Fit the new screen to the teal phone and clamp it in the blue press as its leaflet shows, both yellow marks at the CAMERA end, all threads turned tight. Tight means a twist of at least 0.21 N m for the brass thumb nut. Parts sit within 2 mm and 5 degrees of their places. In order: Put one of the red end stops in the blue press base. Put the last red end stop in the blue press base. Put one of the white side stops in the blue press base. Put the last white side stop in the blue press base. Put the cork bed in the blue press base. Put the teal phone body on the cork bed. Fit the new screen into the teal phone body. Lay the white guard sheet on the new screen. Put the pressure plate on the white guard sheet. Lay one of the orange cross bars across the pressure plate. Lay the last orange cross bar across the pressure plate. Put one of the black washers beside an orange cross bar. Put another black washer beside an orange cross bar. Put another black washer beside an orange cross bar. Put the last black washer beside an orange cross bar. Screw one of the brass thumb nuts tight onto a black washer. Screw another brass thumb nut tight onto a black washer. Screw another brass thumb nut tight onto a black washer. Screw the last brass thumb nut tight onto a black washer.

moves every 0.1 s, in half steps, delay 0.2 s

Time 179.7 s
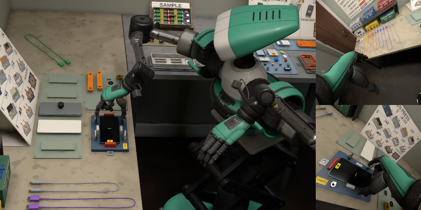C536 R489797646500600503400500500054t514500625i521596625m506544574r489545614l479539559e511751730 L573751544500600501588500547096t515512623i521394624m504394625r487393622l472396602e664750540

hold
hold
R479498498500486500500t501497500i494501500r502489473
R461496495500470498500r501493454
R453496496500462498500r501499461e513496528
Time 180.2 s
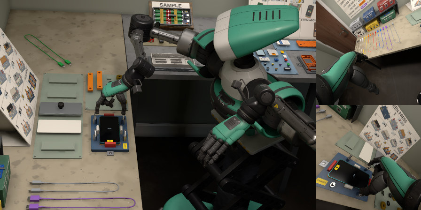C536 R489794645500600503400500499055t514500625i521596625m506544574r489545613l479539559e511750730 L573751544500600501588500547096t515512623i521394624m504394625r487393622l472396602e664750540

R455498498498460500500r500504481e513498528
R459498497498460500500
R461500497498458500500r500500498
R463496496498458500500
R465500498498460500500
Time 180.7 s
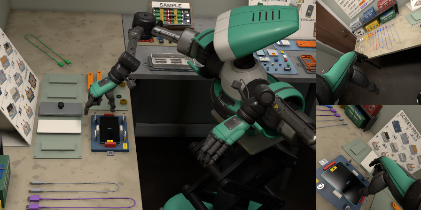C536 R478793644500600502406501466058t515497624i515597625m506544574r491539568l479539559e514750735 L573752544500600500588500547096t515512623i521394624m504394625r487393622l472396602e664751540

R465500498498460500500r500501499
R465500498498460500500
R465502498498460500500
R467502498500460500500
R467502498500460500500
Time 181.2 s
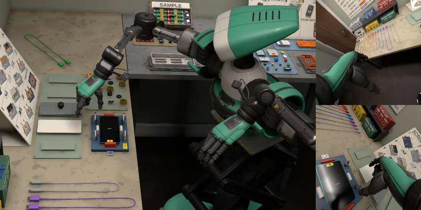C536 R468793643500600501425501434058t515497624i515597625m506544574r491540567l479539559e515752738 L573751544500600500588500547096t515512623i521394624m504394625r487393622l472396602e663751540

R467502498498460500500
R467504498498460500500
R467508498500460500500
R465510498500460500500e484504466
R467512498500460500500
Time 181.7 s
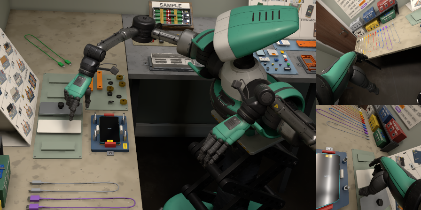C536 R460794642500600500453500412058t515497624i515597625m506544574r491540567l479539559e513754736 L573751544500600500588500547096t515512623i521394624m504394625r487393622l472396602e663751540

R467516498500460500500
R469524497500460500500
R473532497500460500500
R477536498500460500500
R486536498500466500500
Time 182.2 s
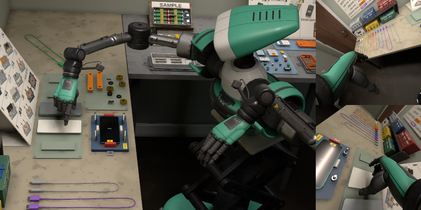C536 R452799641501600499488499401058t515497624i515597625m506544574r491540567l479539559e510757726 L573751544500600500588500547096t515512623i521394624m504394625r487393622l472396602e664750540

R494528499500476500500
R498516500500486500500
hold
R500500500
hold
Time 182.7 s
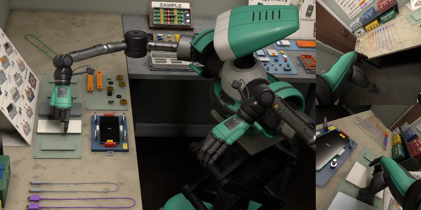C536 R449806641502600499510498401058t515497624i515597625m506544574r491540567l479539559e507761715 L573751543500600500588500547096t515512623i521394624m504394625r487393622l472396602e664750540

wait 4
R502510500
R504520499
R502524500
R500518500
hold
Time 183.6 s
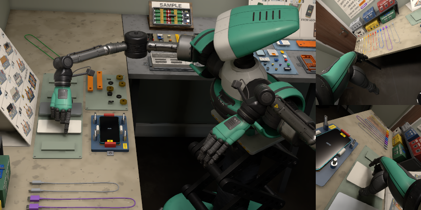C536 R449808640502600499510499401058t515497624i515597625m506544574r491540567l479539559e508762715 L573751544500600501588500547096t515512623i521394624m504394625r487393622l472396602e664750540

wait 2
R500500500
hold
Rt500505500i500494500
Rt500511500i500489500
Rt500504501i500496501r500500499
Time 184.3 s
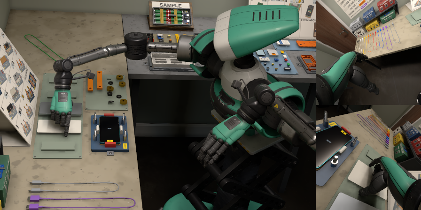C536 R449811640502600499510499401058t515497624i515597625m506544574r491540567l479539559e508763715 L573751544500600500588500547096t515512623i521394624m504394625r487393622l472396602e664750540

Rt500510501i500491501m500500497r500500497l500500498
Rt501516500i501484500
Rt501517499i501482499m500500497r500500497l500500497
Rm500500497r500500497
Rt500517500i501484500m500500497l501500498
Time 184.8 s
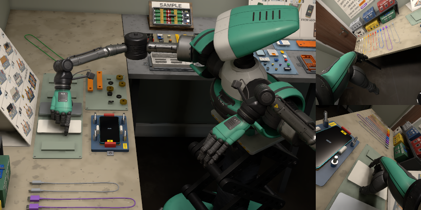C536 R449811640502600499510499401048t515504625i515589626m506544571r491540564l479539557e508763715 L573751544500600500588500547096t515512623i521394624m504394625r487393622l472396602e664750540

Ri501485500m500500497r500500497l501501498
Rm500500497l500501498
Rm500500497r499500497l500500498
R502496500m500500497r499500497l500500498
R502492500
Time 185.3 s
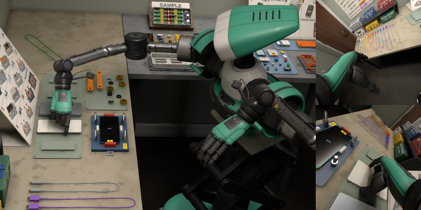C536 R449811640502600499510499401048t515503625i515589626m506544567r491540560l479540554e508763715 L573751544500600500588500547096t515512623i521394624m504394625r487393622l472396602e664750540

R500488500m500501498r500501498l500501498
R500486500
R500474500e501482504
R500456500m500500499r500502499l500501499
R500434500500504502500
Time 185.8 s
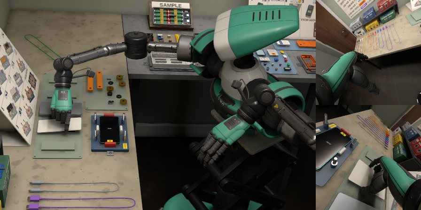C536 R449808640502600499510499401048t515503625i515589626m506545564r490540557l479541551e508762715 L573751544500600500588500547096t515512623i521394624m504394625r487393622l472396602e664750540

R504420499500506502500
R514426498500514500500
R528452495500526500500
R537476493500536500500
R541488493500538500500
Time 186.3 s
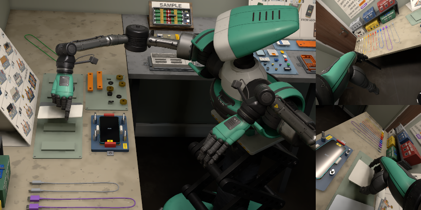C536 R451792640501600499503499400048t515503625i515589626m506545563r490542556l478542551e508755718 L573751543500600501588500547096t515512623i521394624m504394625r487393622l472396602e664750540

R539492491500538502500e513484540
R537496491500538502500e512482532
R535496492500538500500
R535498492500536500500
R533496492500536500500
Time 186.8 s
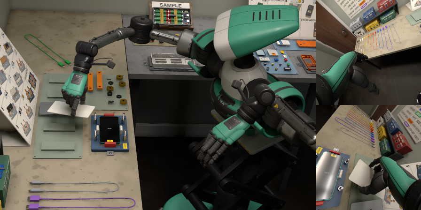C536 R460789638499600500472500404048t515503625i515589626m506545563r490542556l478542551e511752730 L573751544500600501588500547096t515512623i521394624m504394625r487393622l472396602e664750540

R533498492500538500500
R533498492502538502500
R533498492502538502500
R531500493502538500500
R531500493500538500500e496488489
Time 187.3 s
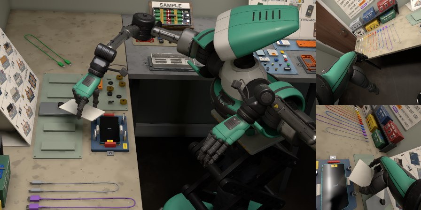C536 R469789636499600502439501421048t515503625i515589626m506545563r490542556l478542551e513750734 L573751544500600501588500547096t515512623i521394624m504394625r487393622l472396602e664750540

R531500493502538502500e496482487
R533500492502538502500
R533500492500538502500
R533504492500538500500
R533504492502538500500
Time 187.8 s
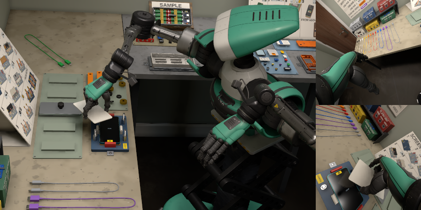C536 R477789635499600504416501446048t515503625i515589626m506545563r490542556l478542551e512747731 L573751544500600500588500547096t515512623i521394624m504394625r487393622l472396602e664750540

R535506490502538502500
R537510491502538502500
R537518491502538502500
R531530493502532500500e490496457
R517542495502520500500
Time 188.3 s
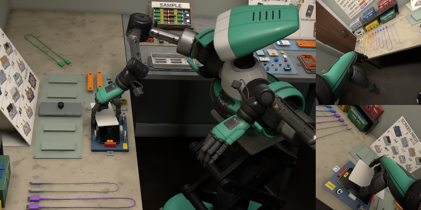C536 R486791633499600505403500478048t515503625i515589626m506545563r490542556l478542551e509746723 L573751543500600500588500547096t515512623i521394624m504394625r487393622l472396602e664750540

R506544499502510500500
R502540502t502517500r499501500
R500526502
hold
hold
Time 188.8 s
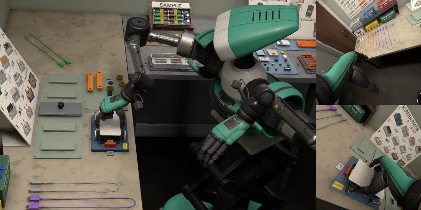C536 R489801632500600507400501491048t516503625i515589626m506545563r490542556l478542551e508748716 L573751544500600500588500547096t515512623i521394624m504394625r487393622l472396602e664750540

hold
hold
hold
hold
R502502500
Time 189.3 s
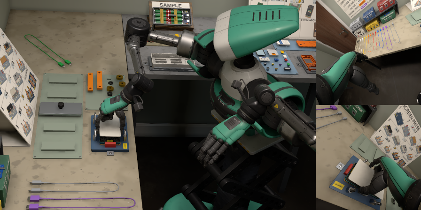C536 R489802632500600507400501491048t516503625i515589626m506545563r490543556l478542551e508748716 L573751544500600500588500547096t515512623i521394624m504394625r487393622l472396602e664750540

R502506498501500496500
R502510498503500495500
R500512500
R502510500t500517500
R502508500
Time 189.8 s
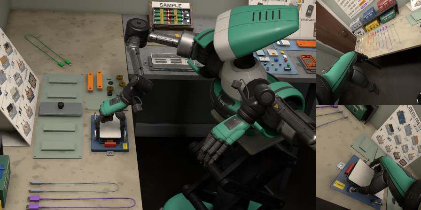C536 R490804632502600508400503491048t516503625i515589626m506545563r490543556l478542551e508749716 L573751544500600500588500547096t515512623i521394624m504394625r487393622l472396602e664750540

R502506500
R500506500
R500506500502500500500
R500508500506500501500
R500510500508500501500
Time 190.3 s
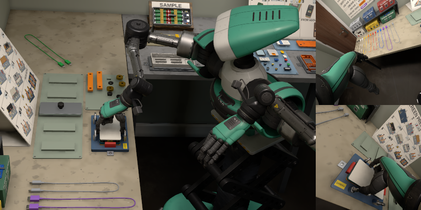C536 R490806632502600508400503491048t516503625i515589626m506545563r490543556l478542551e507750715 L573751544500600500588500547096t515512623i521394624m504394625r487393622l472396602e664750540

R500508498510500500500
R500506498508500501500
hold
hold
hold
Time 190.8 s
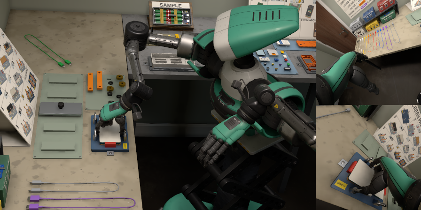C536 R490808631502599515400503491048t516504625i515589626m506545563r490543556l478542551e507750712 L573751543500600501588500547096t515512623i521394624m504394625r487393622l472396602e664750540

Rt500508500i501492500
Rt500499500i500499500
Ri500501500
Rt500499500i500501500
Rt500499500i500502500
Rt500498500i500503500
Rt500496500i500504500
Rt500497500i500504500m500499503r500499502l500499502
Rm500499507r501497504l500499503
Rm500498507r500498506l501498506
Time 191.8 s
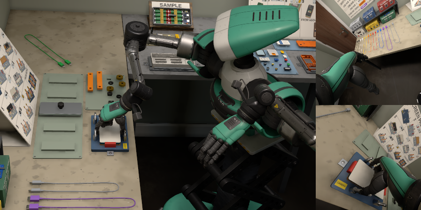C536 R490808632502599515400503491056t515498625i515594625m506545563r490543556l478542551e507750711 L573751544500600501588500547096t515512623i521394624m504394625r487393622l472396602e664750540

Rt500499500m500500506r500499504l501499503
Rm500500505l500500502
Rr500500502l500500502
hold
Rr500500502
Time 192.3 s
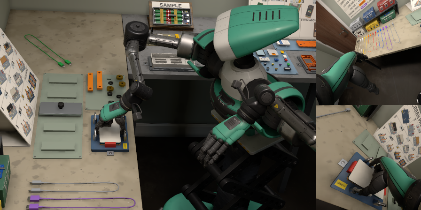C536 R490808632502599515400503491058t515497625i515596625m506543573r490540562l478540556e507750711 L573751544500600501588500547096t515512623i521394624m504394625r487393622l472396602e664750540

R500492500r500500502l500500502
R500476500r500500502
R500458502
R500448502r500500501l501499501e503474504
R500448500e504470499
R500452500e504476497
